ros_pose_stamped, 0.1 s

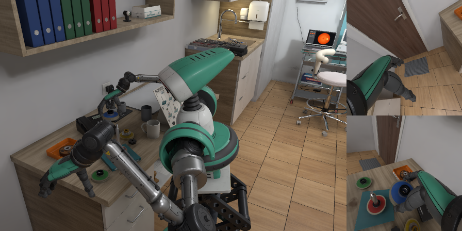R 515 -250 226, -9 34 -94, 96 28 1, 82, tips 15 0 125, 24 96 126, 6 97 125, -10 43 56, -22 42 51. L 354 479 373, 0 0 -100, -100 0 0, 96, tips 15 12 123, 21 -106 124, 4 -106 125, -13 -107 122, -28 -104 102. Base. Camera 4 1020 914, 12 -88 -46, -99 -15 3
right_pose: {position: {x: 0.5151, y: -0.2502, z: 0.2260}, orientation: {x: -0.590, y: -0.788, z: -0.109, w: 0.139}}
right_gripper: {position: 0.0816}
right_thumb: {thumb_x: 0.0150, thumb_y: -0.0003, thumb_z: 0.1253}
right_index: {index_x: 0.0239, index_y: 0.0958, index_z: 0.1258}
right_middle: {middle_x: 0.0061, middle_y: 0.0968, middle_z: 0.1255}
right_ring: {ring_x: -0.0101, ring_y: 0.0429, ring_z: 0.0559}
right_little: {little_x: -0.0218, little_y: 0.0419, little_z: 0.0510}
left_pose: {position: {x: 0.3542, y: 0.4794, z: 0.3729}, orientation: {x: 0.707, y: -0.707, z: 0.000, w: 0.000}}
left_gripper: {position: 0.0960}
left_thumb: {thumb_x: 0.0150, thumb_y: 0.0120, thumb_z: 0.1231}
left_index: {index_x: 0.0211, index_y: -0.1057, index_z: 0.1242}
left_middle: {middle_x: 0.0040, middle_y: -0.1062, middle_z: 0.1253}
left_ring: {ring_x: -0.0126, ring_y: -0.1069, ring_z: 0.1215}
left_little: {little_x: -0.0282, little_y: -0.1044, little_z: 0.1022}
base: {forward: 0.0000, left: 0.0000, turn_left: 0.000}

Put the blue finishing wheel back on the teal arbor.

right_pose: {position: {x: 0.4943, y: -0.2236, z: 0.2510}, orientation: {x: -0.571, y: -0.802, z: -0.105, w: 0.141}}
right_gripper: {position: 0.0668}
right_thumb: {thumb_x: 0.0162, thumb_y: 0.0322, thumb_z: 0.1240}
right_index: {index_x: 0.0224, index_y: 0.0803, index_z: 0.1265}
right_middle: {middle_x: 0.0061, middle_y: 0.0794, middle_z: 0.1245}
right_ring: {ring_x: -0.0102, ring_y: 0.0432, ring_z: 0.0558}
right_little: {little_x: -0.0211, little_y: 0.0410, little_z: 0.0517}
left_pose: {position: {x: 0.3538, y: 0.4795, z: 0.3730}, orientation: {x: 0.707, y: -0.707, z: 0.000, w: 0.000}}
